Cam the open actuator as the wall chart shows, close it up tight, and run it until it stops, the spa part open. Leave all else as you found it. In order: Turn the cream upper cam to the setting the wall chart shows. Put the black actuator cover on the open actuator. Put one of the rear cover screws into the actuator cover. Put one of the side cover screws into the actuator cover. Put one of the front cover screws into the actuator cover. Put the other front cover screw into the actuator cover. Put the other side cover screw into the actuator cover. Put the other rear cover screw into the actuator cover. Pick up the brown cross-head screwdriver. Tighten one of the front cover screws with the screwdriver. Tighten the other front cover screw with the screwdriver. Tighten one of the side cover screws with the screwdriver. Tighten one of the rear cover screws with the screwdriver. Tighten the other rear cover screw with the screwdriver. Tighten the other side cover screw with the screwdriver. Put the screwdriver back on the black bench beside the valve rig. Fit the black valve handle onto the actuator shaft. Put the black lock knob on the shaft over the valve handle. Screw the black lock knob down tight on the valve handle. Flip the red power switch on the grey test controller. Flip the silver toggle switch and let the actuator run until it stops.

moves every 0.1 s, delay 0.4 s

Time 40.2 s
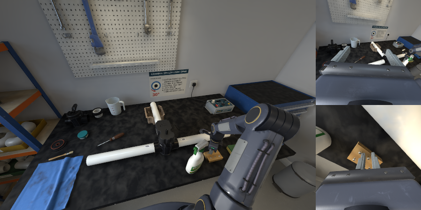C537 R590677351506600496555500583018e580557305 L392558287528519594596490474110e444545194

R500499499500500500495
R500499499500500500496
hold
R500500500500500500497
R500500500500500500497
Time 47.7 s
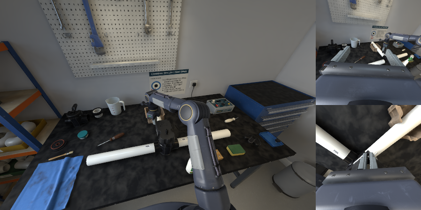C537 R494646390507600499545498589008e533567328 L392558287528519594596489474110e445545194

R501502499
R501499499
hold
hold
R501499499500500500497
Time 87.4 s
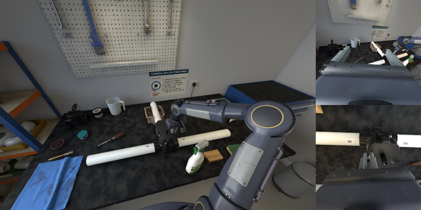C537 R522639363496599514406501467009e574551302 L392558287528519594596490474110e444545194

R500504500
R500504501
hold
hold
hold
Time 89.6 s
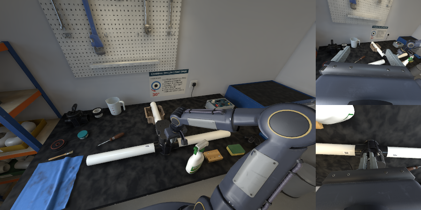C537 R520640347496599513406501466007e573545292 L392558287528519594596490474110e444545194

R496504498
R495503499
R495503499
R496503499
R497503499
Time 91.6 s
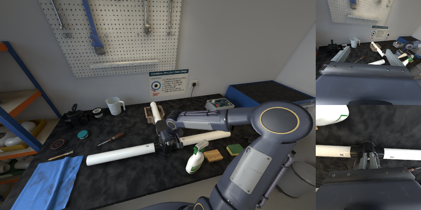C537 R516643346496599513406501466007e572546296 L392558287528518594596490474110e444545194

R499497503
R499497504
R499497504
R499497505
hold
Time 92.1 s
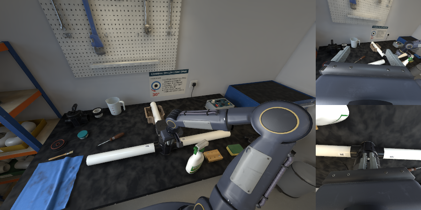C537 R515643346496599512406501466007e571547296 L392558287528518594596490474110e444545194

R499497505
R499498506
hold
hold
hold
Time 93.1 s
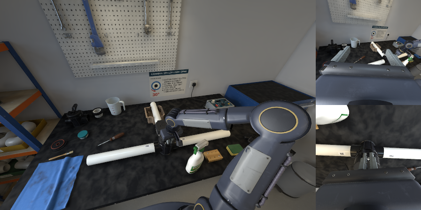C537 R515642347496599512406501466007e571547297 L392558287528518594596490474110e444545195

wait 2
R500500502
R500500501
R501500498
R502498496
R503494492
R504491489
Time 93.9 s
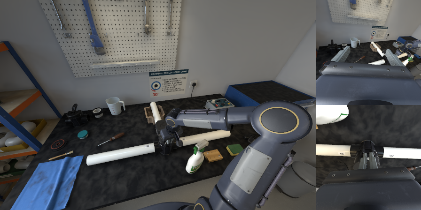C537 R515642347496599513406500466007e571546297 L392558287528518594596490474110e444545195

R503493492
hold
hold
hold
hold
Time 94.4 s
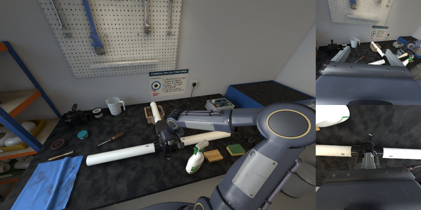C537 R516640343495599514406500466000e572544291 L392558287528518594596490474110e444545194

R500497499500500500517 L507505501500502509460
R500493499 L514511503500504519460
R501490500 L520516504500507528460
R501489500 L523520505500509533500
R501489499 L525521506500510535500
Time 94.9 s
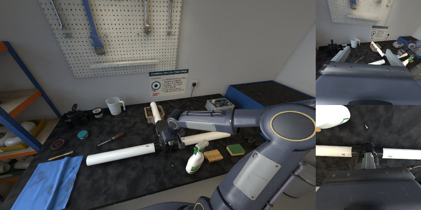C537 R516639343495599514406500466000e572544291 L392558287528518594596490474110e444545194

R500488499 L526521506499511535460
R500488500 L525521505499513535460
R500488500 L525522506499515535460
R501488501 L525522506499516534460
R502489502 L526522506499516533470
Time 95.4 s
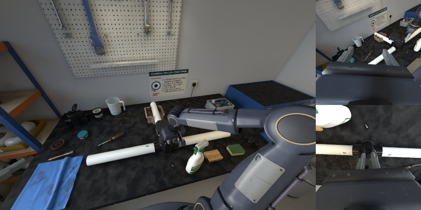C537 R516635343495599514406500466017e572543288 L402567290527532591585536462081e448549188

R503490504 L526521505499517532500
R504490505 L525521505498519532500
R504491507 L525521505498520531500
R504493508 L525521505498521530500
R505494508 L525521505498523530500
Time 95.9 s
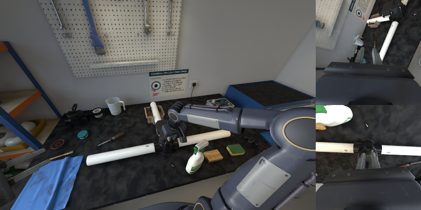C537 R517628344495599514406500466017e572542284 L417579294524550583530577444016e448555181

R505494508 L525521505498524529500
R506495508 L525521505498525528500
R506496509 L525521505497524526500
R505497509 L525521505497525526500
R505497509 L525521505497527525500
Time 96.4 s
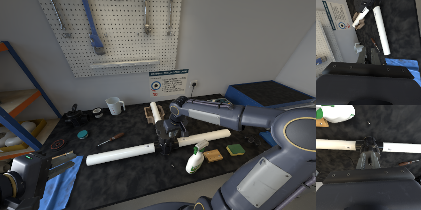C537 R519624348495599514406500466017e572542285 L430591296522566572462574444016e441556180

R506497509 L524520505497528524500
R506497509 L524520505496529523500
R506497509 L525520504496529522500
R506498509 L525520504496530521500
R506498510 L525521504495531520500
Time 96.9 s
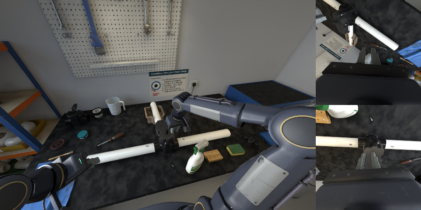C537 R522622352495599514406500466017e572543286 L443602299518578560413540473016e431550188

R505498509 L524520505495531519500
R505497510 L525520505495532518500
R506497509 L526520504494533517500
R506497509 L525520504494534515500
R506498508 L524520504494534514500
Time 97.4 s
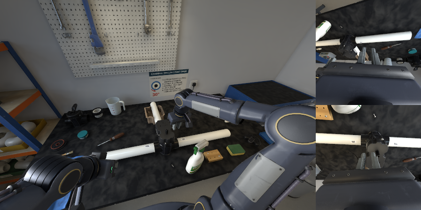C537 R525621357495599513406500466017e573544289 L456613302513589545403503523016e420541207

R506497509 L524519504494533512500
R506497509 L525519504493534512500
R506497508 L525520504493535511500
R505498508 L524520504493535509500
R505497508 L523519504492535507500
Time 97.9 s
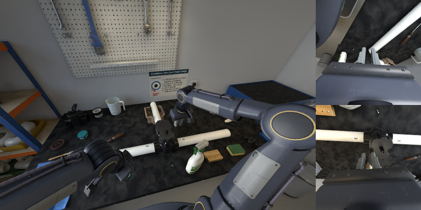C537 R528620362495599513406500466017e573545291 L468623304509595530432484571016e414537233

R505497509 L523520505492536507500
R506497509 L523520506492535506500
R506497508 L523520506492533504500
R506497508 L526523509494523502500
R505497508 L528527512498510501500
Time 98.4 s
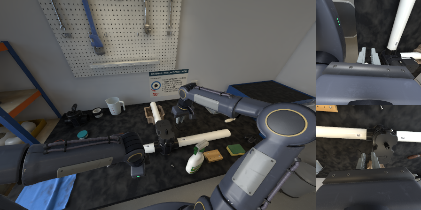C537 R531619367495599513406500466017e574546293 L481633306504599512491488599016e416541266

R505497509 L530529514
R505497509 L530530516
R505497508e503507509 L529530517
R505497508 L528531518
R506497508 L528530518
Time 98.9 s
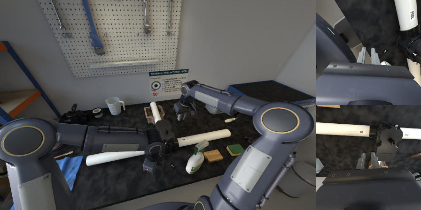C537 R534618372495599514406500466017e574548296 L496647312499600500538500593016e430555295

R505497508 L527530518e528529522
R504497508 L524528516
R504497509500500500500 L522526514
R505497509 L518522512
R505497508 L513517509
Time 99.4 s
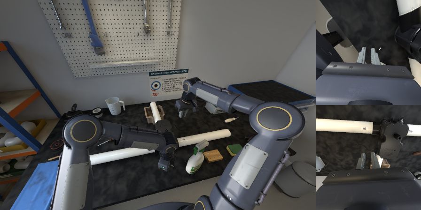C537 R538617377495599513406500466017e575551300 L511663321499600500538500593016e446568307

R503497506 L509513507
R502498504 L506509504
L503504501
R500499500
L500499499
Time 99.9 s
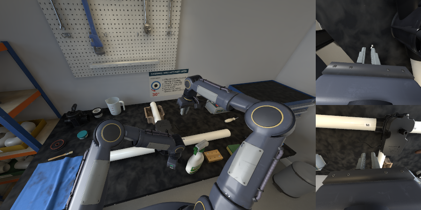C537 R540616382495599513406500466017e575552303 L520675328499600500537500593016e455577311

hold
hold
hold
hold
hold
hold
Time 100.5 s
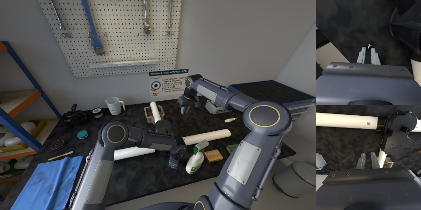C537 R541616384495599513406500466017e575553304 L523678329500600500537500593016e457579312

hold
R499499498
R498498497 L498499498
hold
L499498499
hold
L500499499
hold
L500502499500501500500
L501503499500502500500
L502504499500503500500
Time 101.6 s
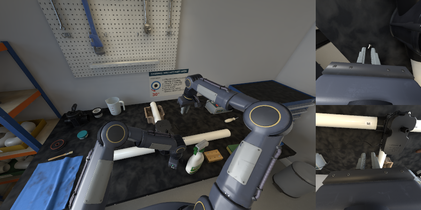C537 R541616383495599513406500466017e575553303 L522677329500600500537500593016e457579312

L502504498500503500500
L502505498500503500500
L501505499
L501504499500501499500
L500504499
L499504499
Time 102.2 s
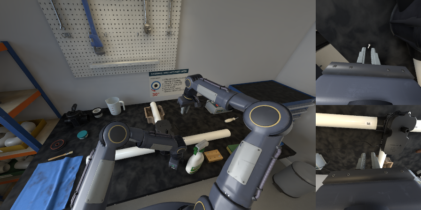C537 R541616383495599513406500466017e575553303 L523679329500600500541500591016e458581313

L499503499
L499502499
hold
L499501499
hold
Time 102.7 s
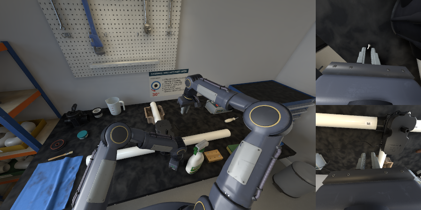C537 R541616383495599513406500466017e575553303 L524682329500600500543500590016e459582313

L500500499
L500500499
L499501499
L499501499
L499499499
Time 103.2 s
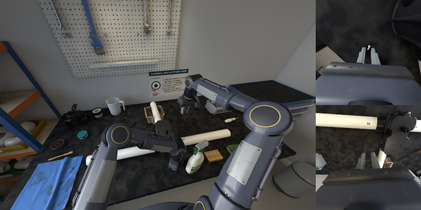C537 R541616383495599513406500466017e575553303 L524683329500600500543500591016e459583314

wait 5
L499499499500500500493
hold
L499500499
hold
L500500499500500500496
hold
L499500499500500500497
hold
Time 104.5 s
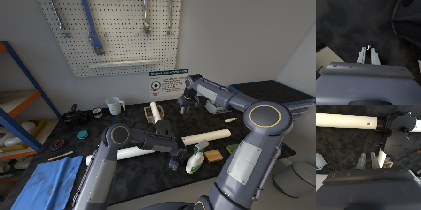C537 R541616383495599513406500466017e575553303 L524683329500600500543500590008e459583314

hold
hold
hold
hold
hold
hold
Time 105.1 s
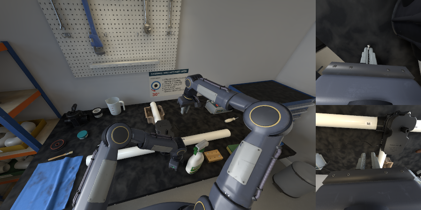C537 R541616383495599513406500466017e575553303 L524683329500600500543500590002e459583314

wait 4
L500499499
L500497498
L499495498
L498494498
L497492498
L496491496
L495492496
L496494497
hold
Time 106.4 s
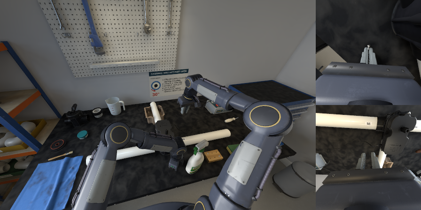C537 R541616383495599513406500466017e575553303 L524681328500600500543500590002e458582313

hold
hold
hold
hold
R493497493 L490489492
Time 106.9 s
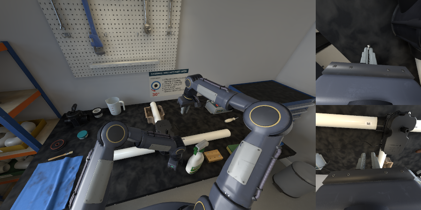C537 R541616383495599513406500466017e575553303 L522679328500600500543500591002e457579312

R487495486 L479477486
R481493479 L468465480
R478492476 L460460477
R476492475 L455461478
R475492475 L453463482499499500500
R476493474 L461475489499490497500
R477495475 L473487496498480494500e466489482
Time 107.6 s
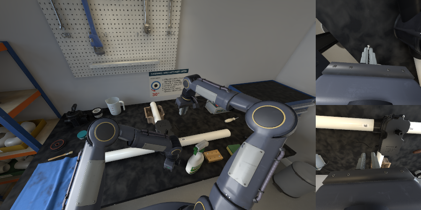C537 R535614378495599513406500466017e573549299 L513668322501600500543499590002e444567306

R477497475 L484494500496471491500e473495487
R476500474 L491496500495466489500e478496488
R476501474500496500500 L494498500494464489500
R477503475500492501500 L495498500492465489500
R479505477500487501500 L495498501490465488500
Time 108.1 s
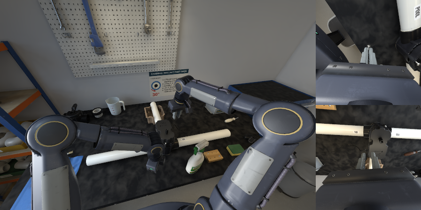C537 R524611367495599514406500466017e571546294 L495656316505600500529499596002e427557297

R480507478501482501500 L495498502489465488500
R479508478501480501500 L494499501488465489500
R480509478501479502500 L494499501486466490500
R480510478501480502500 L494498502485468489500
R481512478501480501500e502503505 L494499502483468489500
